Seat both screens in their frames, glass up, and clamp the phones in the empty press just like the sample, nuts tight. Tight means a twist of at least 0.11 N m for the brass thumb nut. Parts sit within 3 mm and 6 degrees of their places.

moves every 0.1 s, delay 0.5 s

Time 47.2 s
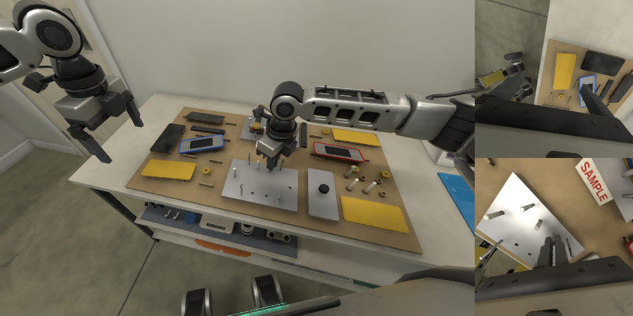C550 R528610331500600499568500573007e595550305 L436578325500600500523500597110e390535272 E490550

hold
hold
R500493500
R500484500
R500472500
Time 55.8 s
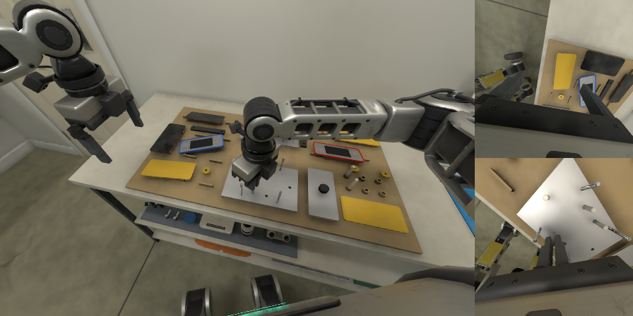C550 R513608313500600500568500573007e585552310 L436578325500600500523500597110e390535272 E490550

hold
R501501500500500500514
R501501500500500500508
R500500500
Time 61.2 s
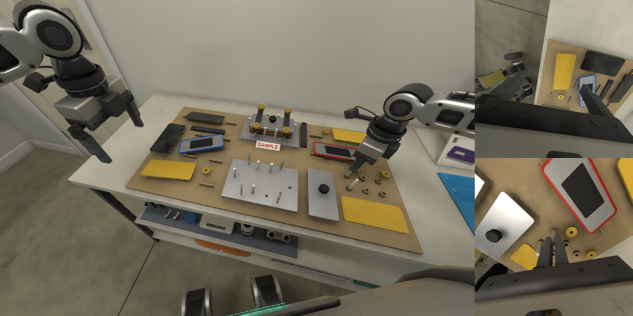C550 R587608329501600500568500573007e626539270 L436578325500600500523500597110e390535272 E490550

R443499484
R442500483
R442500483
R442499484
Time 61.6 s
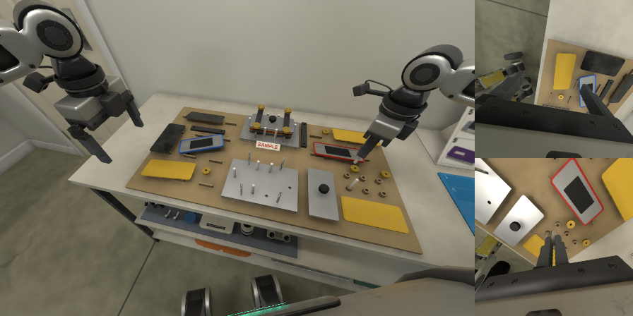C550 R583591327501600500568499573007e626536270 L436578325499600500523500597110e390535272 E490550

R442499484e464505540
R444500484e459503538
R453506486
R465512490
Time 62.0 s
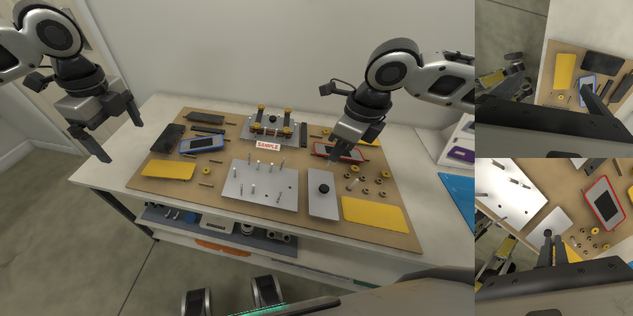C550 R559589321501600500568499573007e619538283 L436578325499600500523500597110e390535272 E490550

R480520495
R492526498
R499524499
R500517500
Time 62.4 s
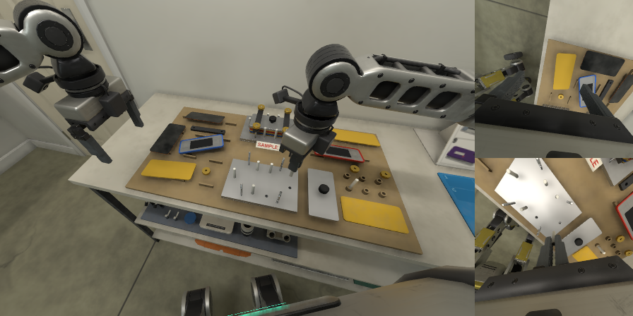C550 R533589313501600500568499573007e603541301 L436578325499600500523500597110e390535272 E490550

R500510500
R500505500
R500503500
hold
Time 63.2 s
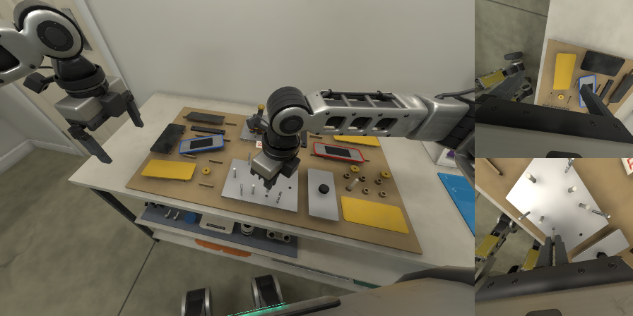C550 R523602310501600500568500573007e594548305 L436578325500600500523500597110e390535272 E490550

hold
R501505500
R501511500
R500513500
R500510500
R500509500
R500508500
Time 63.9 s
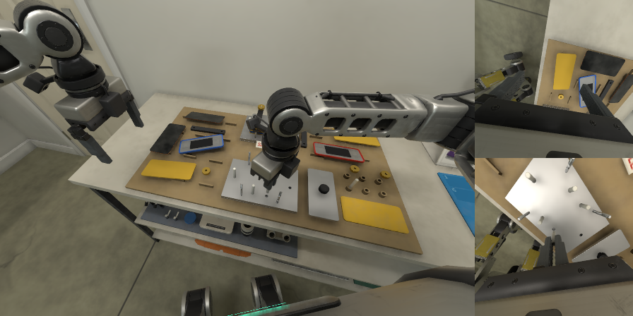C550 R523603310501600500568500573007e594548305 L436578325500600500523500597110e390535272 E490550

R500507500
R500505500
R500503500
hold
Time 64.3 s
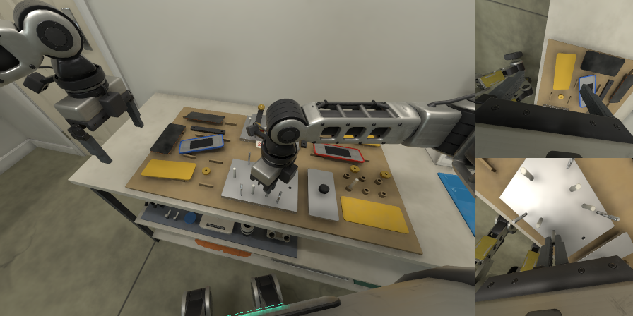C550 R523607310501600500568500573007e594551305 L436578325500600500523500597110e390535272 E490550

hold
R500501500500500501515
R500501500500500501508
hold
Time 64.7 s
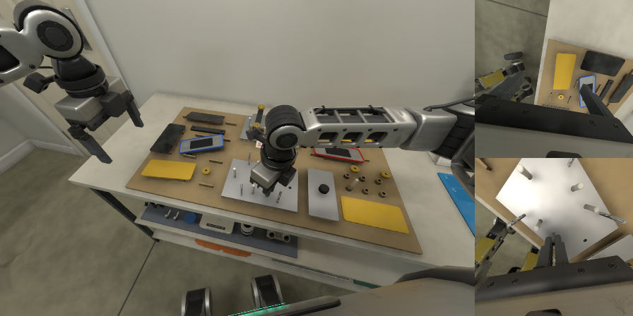C550 R523610310501600500568500573007e594552304 L436578325500600500523500597110e390535272 E490550

hold
hold
hold
R500492500
R501482500
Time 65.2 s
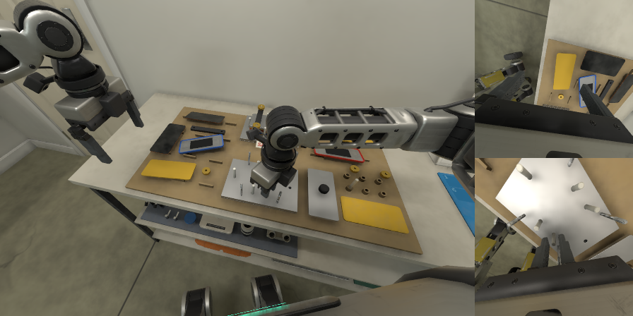C550 R523611310500600500568500573015e595552304 L436578325500600500523500597110e390535272 E490550

R502468501e500482504
R506460502500500500503
R526470506
R546487510
R557499513
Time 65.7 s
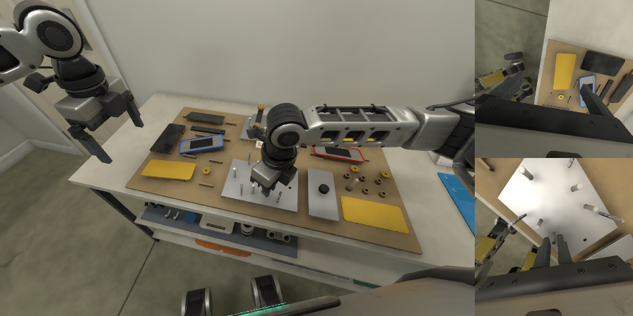C550 R523609310500600500568500573015e595552304 L436578325500600500523500597110e390535272 E490550

R560505514
R561507514
R560507514
R556507513
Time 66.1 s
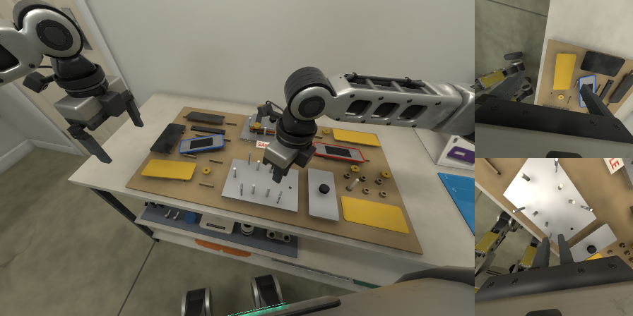C550 R531594312500600500568500573018e600544303 L436578325500600500523500597110e390535272 E490550

R550506511
R537504508
R524503506
R513502504
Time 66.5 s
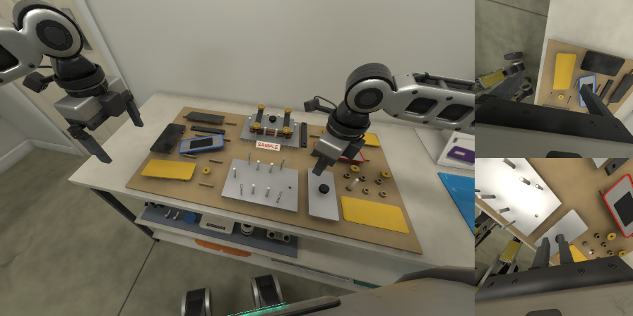C550 R557596318499600500568501573018e618540284 L436578325500600500523500597110e390535272 E490550

R506500502
R502500500
hold
hold
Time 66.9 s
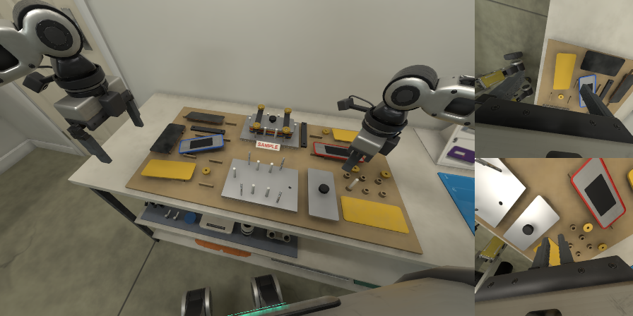C550 R577599323499600500568501573018e626537271 L436578325500600500523500597110e389535272 E490550

hold
hold
R504502496
R509506492
R513516488
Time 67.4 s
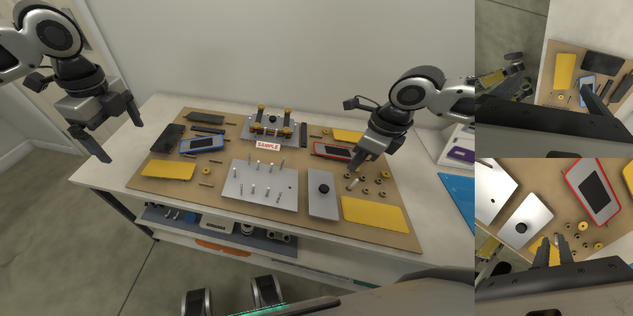C550 R579599323500600500568500573018e626537269 L436578325500600500523500597110e390535272 E490550

R513524487
R509523492
R503518498
R500512500
R500506500
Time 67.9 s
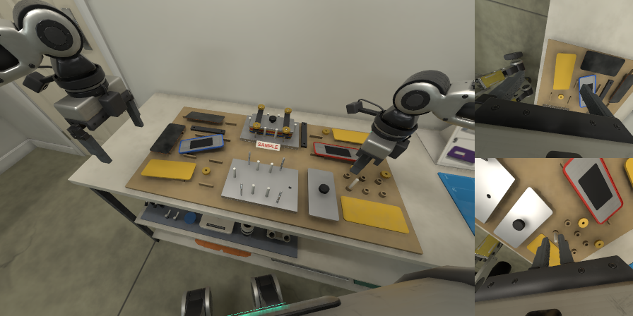C550 R582601321500600500568500573018e627536267 L436578325500600500523500597110e390535272 E490550

R500503500
R500501500
hold
R500500500500500499482
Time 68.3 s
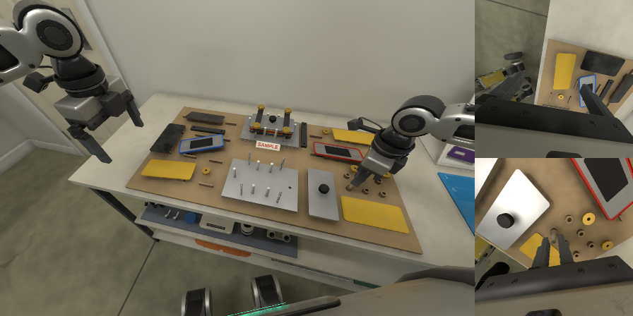C550 R585610318500600500568500573018e628536263 L436578325500600500523500597110e390535272 E490550

hold
hold
hold
hold
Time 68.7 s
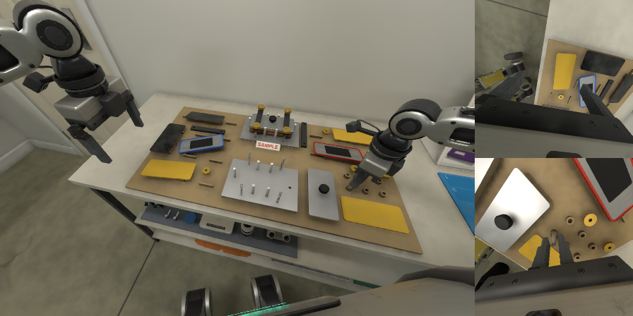C550 R585612318500600500568500573018e628536264 L436578325500600500523500597110e390535272 E490550

hold
R500492500
R500483500
R500469500
R498459500
R487458499
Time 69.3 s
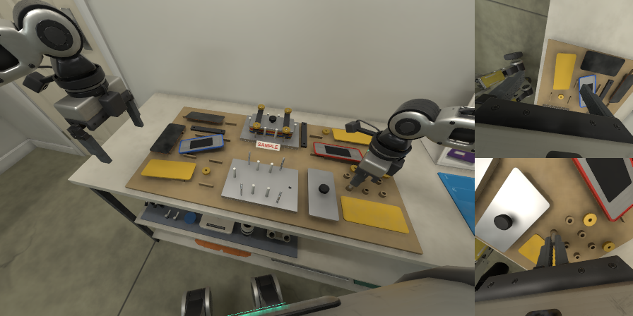C550 R585612318501600500568500573007e628537264 L436578325500600500523500597110e390535272 E490550

R473464499
R456478499e490504532
R443492499e483506544
R438499499
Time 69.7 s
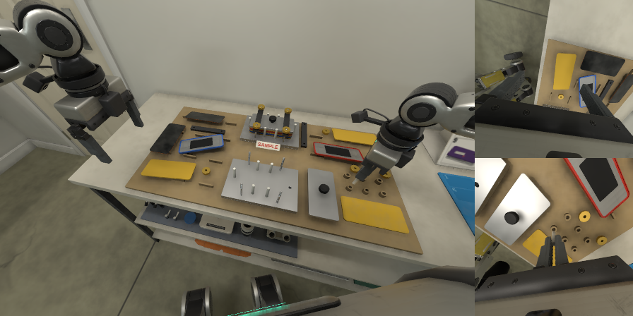C550 R585601318501600500568500573007e629535263 L436578325500600500523500597110e390535272 E490550

R439500499500500501500
R446504499
R457510499
R475519499
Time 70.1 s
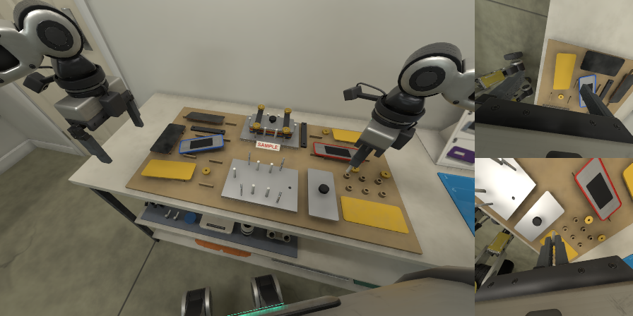C550 R570589318501600500568499573007e626536269 L436578325499600500523500597110e390536272 E490550

R490526500
R497525500
R499519500
R500511500
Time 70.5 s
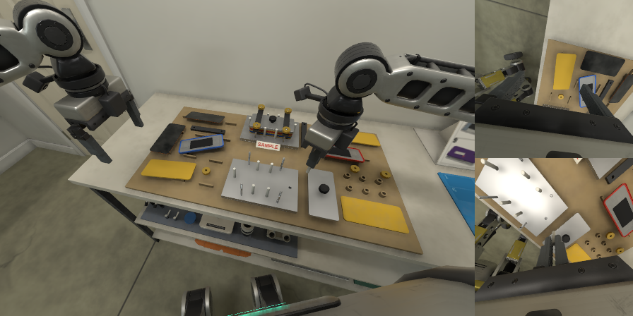C550 R545590317501600500568500573007e614539290 L436578325499600500523500597110e390535272 E490550

R501506500
hold
hold
R500500500
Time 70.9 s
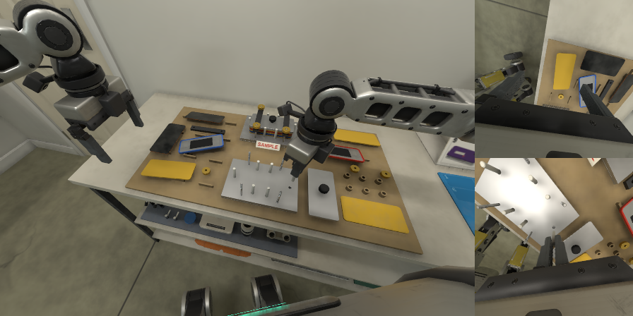C550 R540600317500600500568500573007e609544295 L436578325499600500523500597110e390535272 E490550

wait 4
R500506500
R500512500
R500512500
R500510500e500500500
R500509500
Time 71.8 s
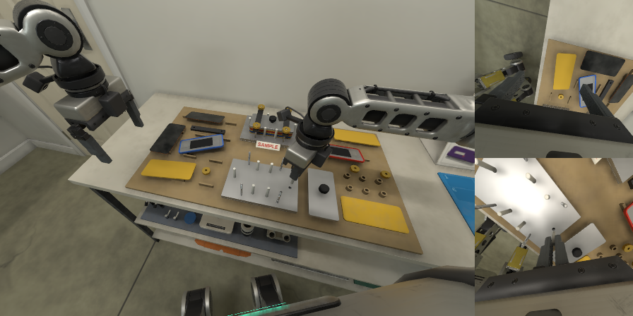C550 R540602317500600500568500573007e609546295 L436578325500600500523500597110e390535272 E490550

R500508500
R500507500
R500509500
R500504500
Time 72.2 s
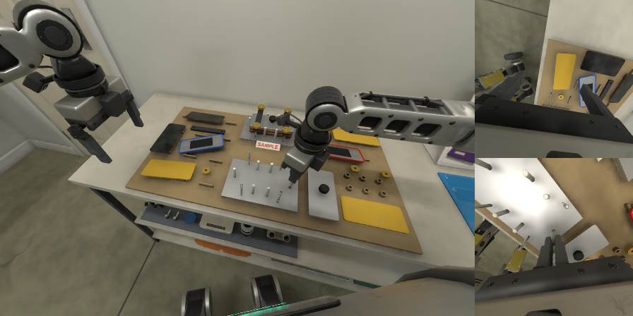C550 R540606317500600500568500573007e609547294 L436578325500600500523500597110e390535272 E490550

hold
hold
R500501500500501500514
R500501500500501500508
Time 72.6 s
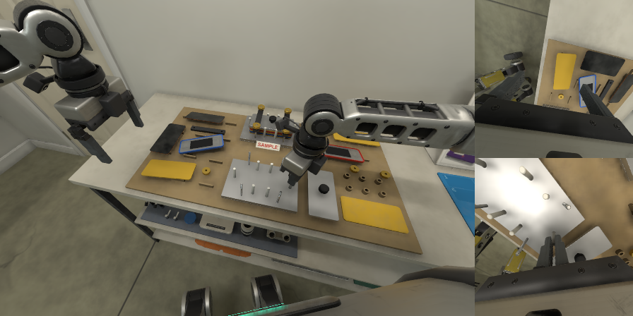C550 R541609317500600500568500573007e609548295 L436578325500600500523500597110e390535272 E490550

R500500500500500500500
hold
hold
hold
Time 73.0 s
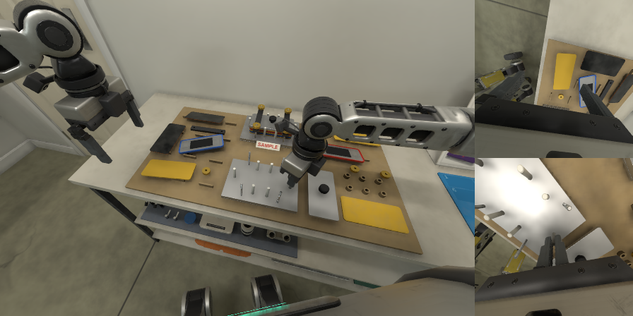C550 R540610317500600500568500573007e609548294 L436578325500600500523500597110e390535272 E490550

R500493500
R500483500
R500471500
R500463500
R500468500
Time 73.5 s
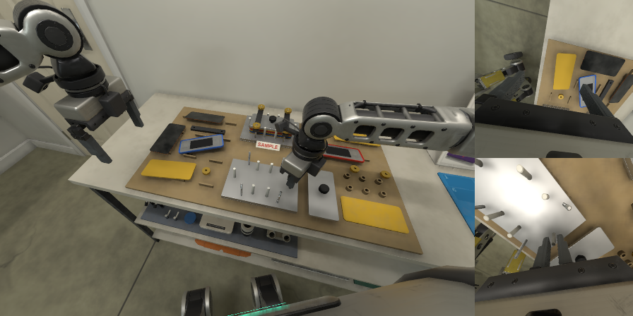C550 R540610317500600500569500573015e609548294 L436578325500600500523500597110e390535272 E490550

R500479500
R500490500
R500497500
hold
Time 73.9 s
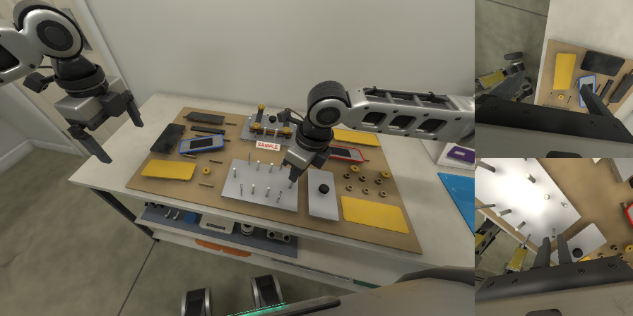C550 R540601317500600500569500573015e609545295 L436578325500600500523500597110e390535272 E490550

hold
B500500505
B500500519
B500500536
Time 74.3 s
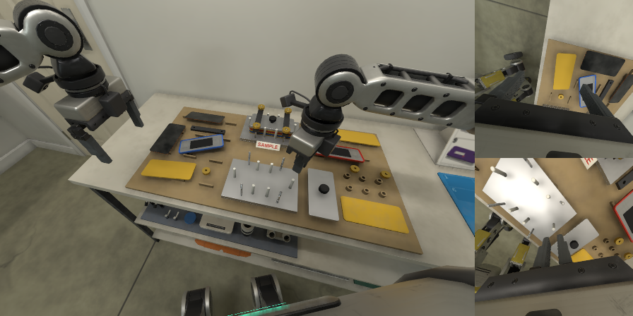C550 R541593317500600500569500573015e609542295 L436578325500600500523500597110e390535272 E490550

R499500500 L498500499500499499500 B500500549
B500500554
L500500500500500500500 B500500549
B500500536
B500500517
